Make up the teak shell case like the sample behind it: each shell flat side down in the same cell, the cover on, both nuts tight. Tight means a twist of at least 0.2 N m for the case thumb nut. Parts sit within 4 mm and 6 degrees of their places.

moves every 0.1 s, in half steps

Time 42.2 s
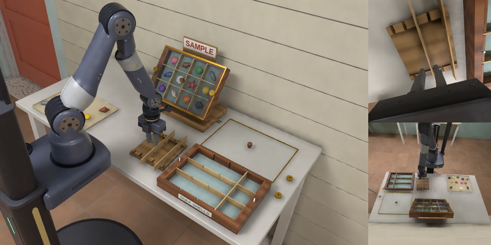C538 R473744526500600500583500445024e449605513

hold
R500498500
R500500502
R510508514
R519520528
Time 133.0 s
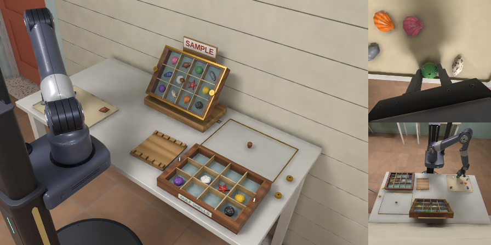C538 R354755589499600500596501472039e372622551

R522420488500498500500
R550436475500496500500
R577464462500496500500
R592486457500496500500
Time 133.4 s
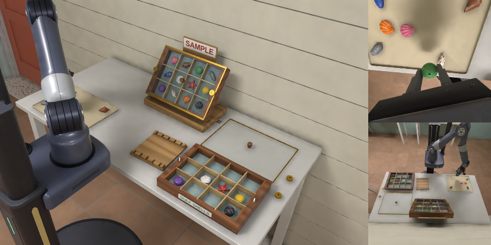C538 R363742584499600501597501474039e380611543

R598494453500494498500
R602498452500494498500
R603500452500494498500
R601500450500494498500
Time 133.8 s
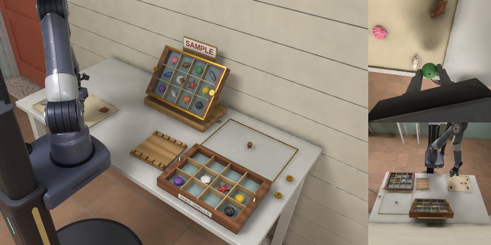C538 R385741574499600500598501479039e392606540

R601500450500494498500
R603500452500494498500
R603500452500494498500
R603498450500494498500
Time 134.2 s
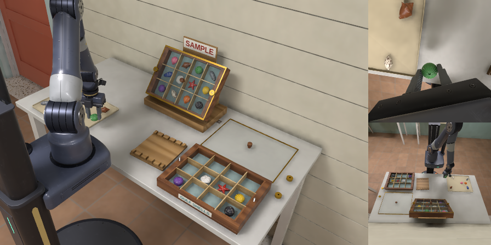C538 R406742564499600500599501483039e405603537

R601498450
R602500452501496498500
R603500452501494498500
R603500452500494498500
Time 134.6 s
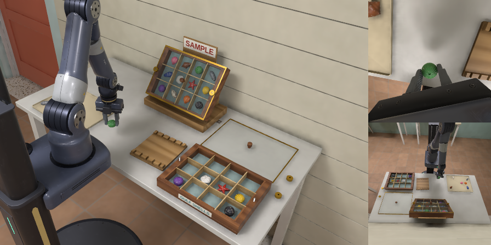C538 R428741553499600501599501487039e420601531

R603500452498494499500
R603500452498494499500
R603500452500494498500
R603500450500494498500
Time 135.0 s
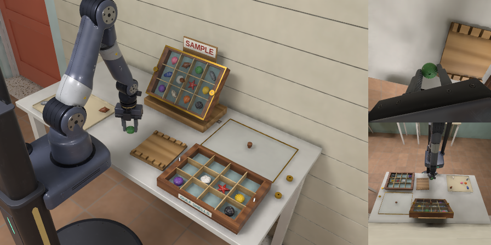C538 R450742543499600501600501492039e435602524

R601500450500494498500
R603498452500496498500
R603498452500496498500
R603500452498494499500
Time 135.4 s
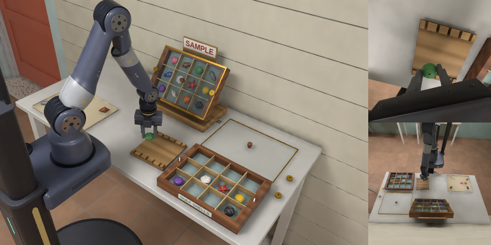C538 R471741533499600501600501495039e446604515

R603500452498494499500
R602500452500494498500
R603500452500494498500
R602500452500494500500
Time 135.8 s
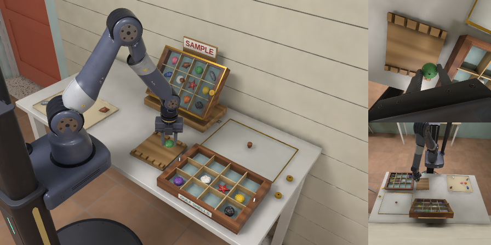C538 R493742522499600501600501500039e457608507

R602498452500494500500
R600498453500496498500
R602498452498496499500
R600500453498494499500
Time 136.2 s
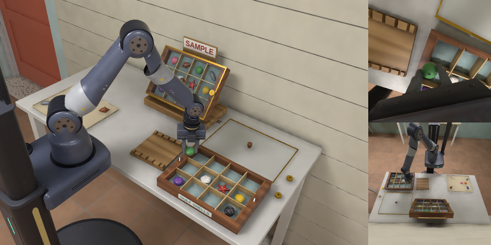C538 R515741512499600501600501504039e466615501

R599500451500494498500
R599498451500494498500
R600498453500494498500
R598500453500494500500
